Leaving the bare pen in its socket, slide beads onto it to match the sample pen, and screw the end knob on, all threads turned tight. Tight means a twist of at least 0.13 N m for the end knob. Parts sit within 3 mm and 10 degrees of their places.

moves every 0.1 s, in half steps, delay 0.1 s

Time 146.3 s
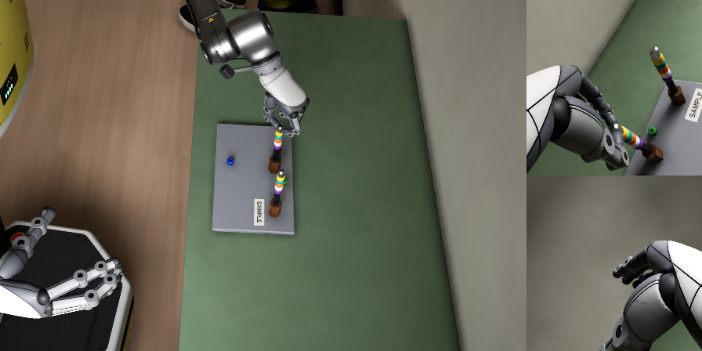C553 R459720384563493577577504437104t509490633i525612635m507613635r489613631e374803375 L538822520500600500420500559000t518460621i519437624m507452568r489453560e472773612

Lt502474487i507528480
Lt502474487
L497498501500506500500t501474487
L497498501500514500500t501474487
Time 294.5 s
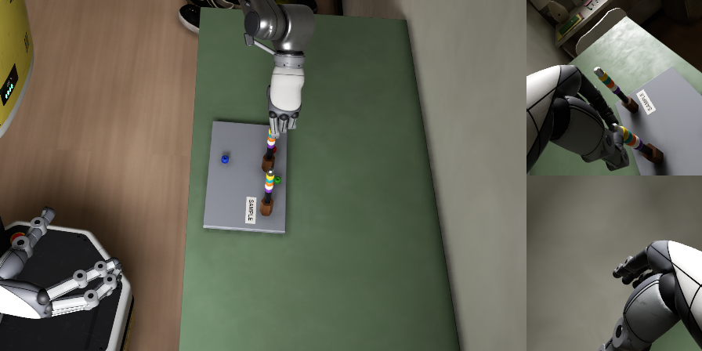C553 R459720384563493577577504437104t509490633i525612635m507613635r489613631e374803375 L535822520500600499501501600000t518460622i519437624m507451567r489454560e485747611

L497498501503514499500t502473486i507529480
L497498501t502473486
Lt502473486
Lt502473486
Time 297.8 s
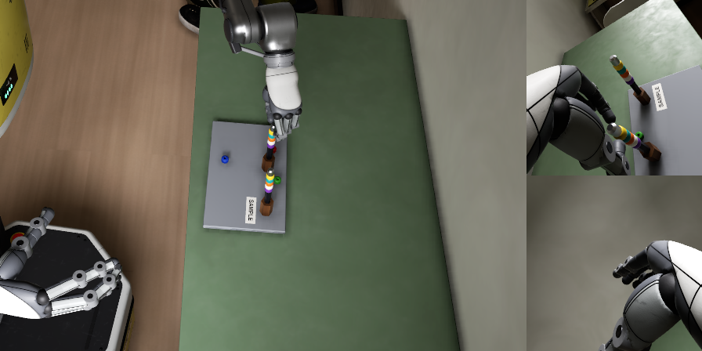C553 R459720384563493577577504437104t509490633i525612635m507613635r489613631e374803375 L534822521499600501458499591012t516469622i518429623m507453580r489457571e479752616

hold
hold
L498498499
Lt500499500i500501500
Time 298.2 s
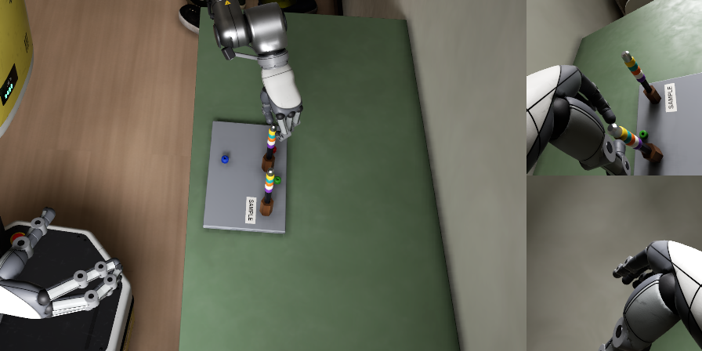C553 R459720384563493577577504437104t509490633i525612635m507613635r489613631e374803375 L534822521500600501453499589012t516469622i518429623m507453580r489457571e478753616

Lt501496500i501505500
hold
Lt501496500i501505500
Lt501496500i500505500
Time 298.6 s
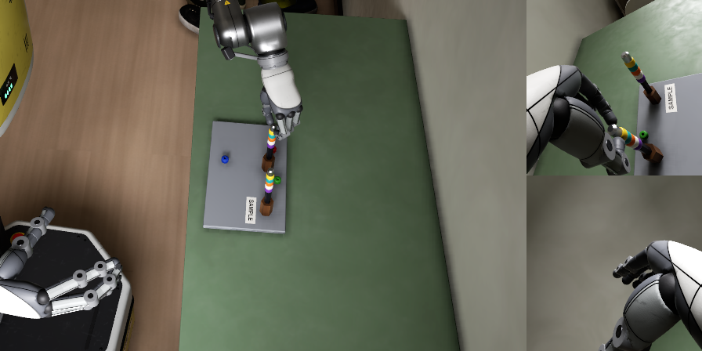C553 R459720384563493577577504437104t509490633i525612635m507613635r489613631e374803375 L534822521500600501454499589006t517465622i519434624m507453580r489457571e478753616

Lt501496500i500505500
Lt500496500i500505500
Lt500495498i501505497
Lt501484494i503516491m500500497r500500497
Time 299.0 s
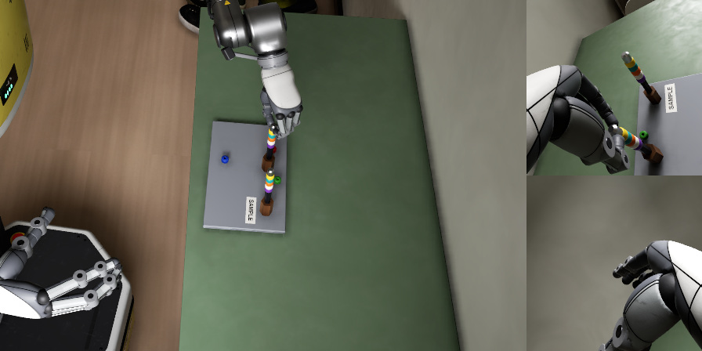C553 R459720384563493577577504437104t509490633i525612635m507613635r489613631e374803375 L534822521500600501454499589002t517463622i519437624m507453580r489457571e478753616

Lt503474487i506524483
Lt503471485i506526482m500500496r500500497
Lt503470485i506527482m500500497r500500497
Lt503470485m500500497r500500497
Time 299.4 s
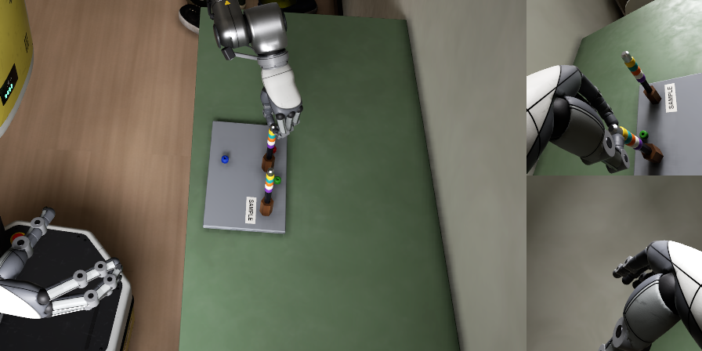C553 R459720384563493577577504437104t509490633i525612635m507613635r489613631e374803375 L535822521500600501453499589001t518462622i519437623m507453576r489457568e478753616

Lt503471485m500500497r500500497
Lt503471485m500500497r500499497
L497498501500502500500t503471485m500500497r500499497
L497498501498514499500t503470485m500500497r500499497
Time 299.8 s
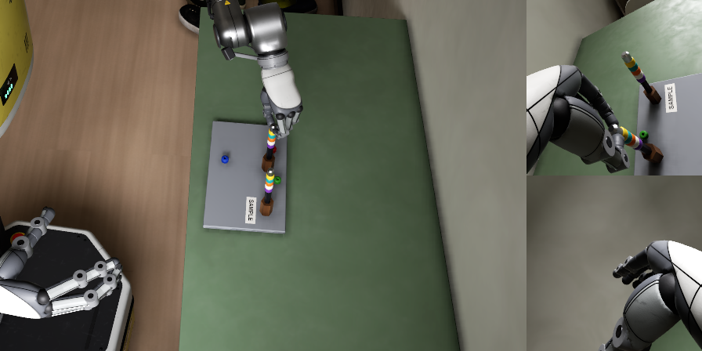C553 R459720384563493577577504437104t509490633i525612635m507613635r489613631e374803375 L534822521500600501454499589001t518462622i519438623m507453572r489456563e478753616

L499498502498526499500t503470485m500500497
L499498502500522500500t503471485m500499498r500499498
L499498502500510500500t503471485m500499498
L497498501t503471485m500498499r500498499
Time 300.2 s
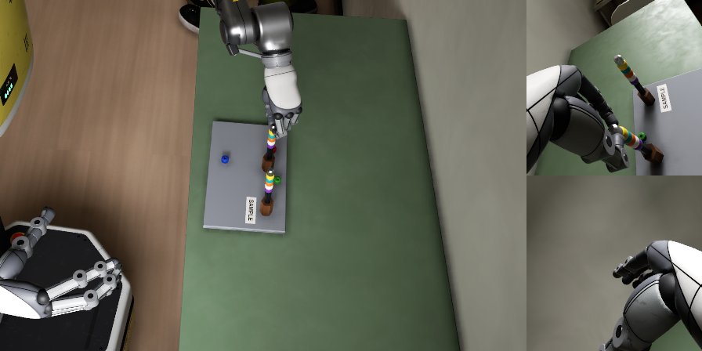C553 R459720384563493577577504437104t509490633i525612635m507613635r489613631e374803375 L535822521500600500466500594001t518462622i519437624m507453569r489455561e480750616

L497498501t503471485
L497498501500502500500t503471485
L497498501500516500500t503471485
L497498501500528500500t503471485
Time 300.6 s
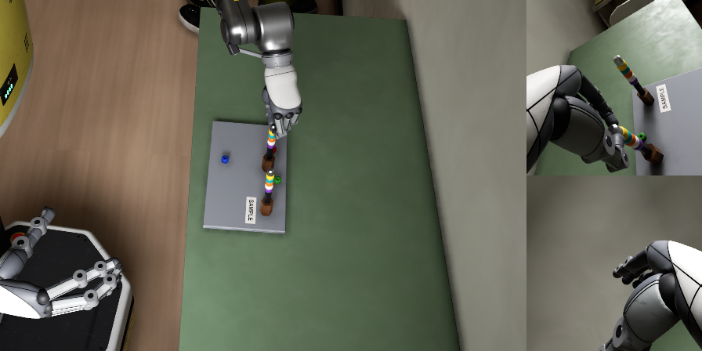C553 R459720384563493577577504437104t509490633i525612635m507613635r489613631e374803375 L535822521500600500467500594001t518462622i519437624m507451568r489453560e480749615

L498498499500522500500t503471485
Lt503471485
Lt503471485
L496500501500502500500t503471485
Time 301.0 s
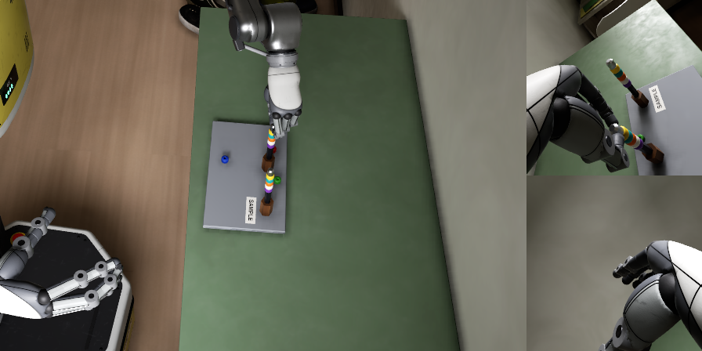C553 R459720384563493577577504437104t509490633i525612635m507613635r489613631e374803375 L535822521500600500479500598001t518462622i519437624m507451568r489453560e482747614

Lt503471485
Lt503471485
L496498501500502500500t503471485
L496498501500510500500t503471485
L496498499500518500500t503471485
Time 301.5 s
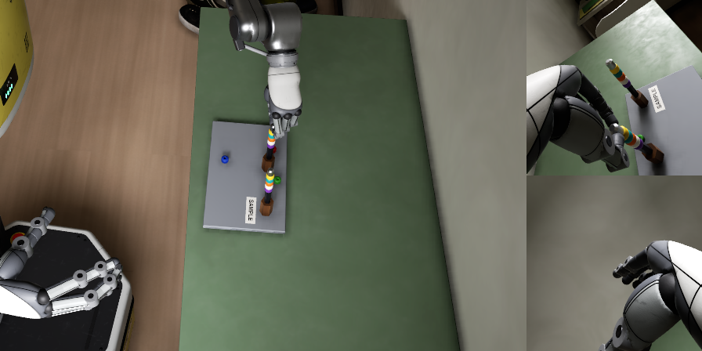C553 R459720384563493577577504437104t509490633i525612635m507613635r489613631e374803375 L535822521500600500480500598001t518461622i519437624m507451568r489453560e482746614

L496498499500514500500t503472485
Lt503472485
Lt503472485
Lt503472485
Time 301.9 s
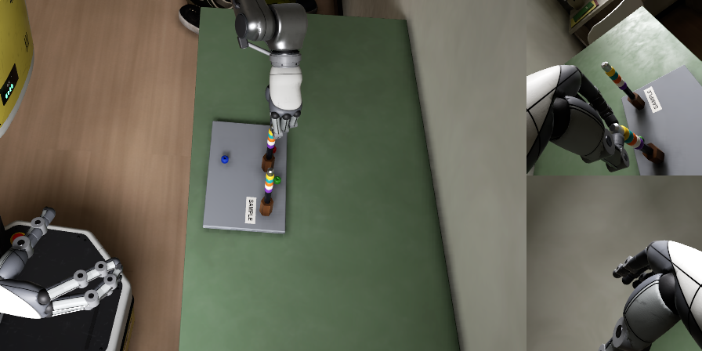C553 R459720384563493577577504437104t509490633i525612635m507613635r489613631e374803375 L535822520501600500488500599001t518461622i519437624m507451568r489453560e483746613

L496498501500502500500t503472485
L496498501502510501500t503472485
L496498501502518501500t503472485
L496498501500514500500t503474486i506526482
Lt503473486
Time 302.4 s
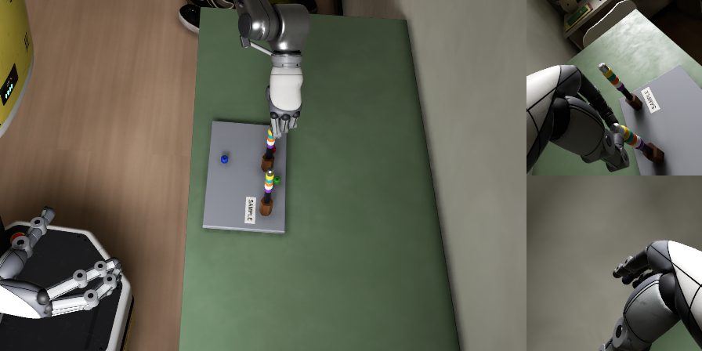C553 R459720384563493577577504437104t509490633i525612635m507613635r489613631e374803375 L535822520500600500494500600001t518461622i519437624m507451568r489453560e484746612

Lt503472485i506528481
L496498501t503472485
Lt503472485
Lt502478490i505522487
Lt500492497i501508496
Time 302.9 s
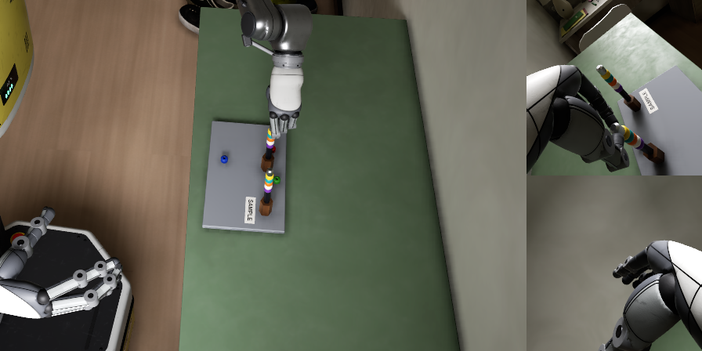C553 R459720384563493577577504437104t509490633i525612635m507613635r489613631e374803375 L535822520501600500497500600001t518461622i519437624m507451568r489453560e484746611

Lt500501500i500499500
hold
Lt500501500i500499500
Lt500501500i500499500
Lt500503500i500497500
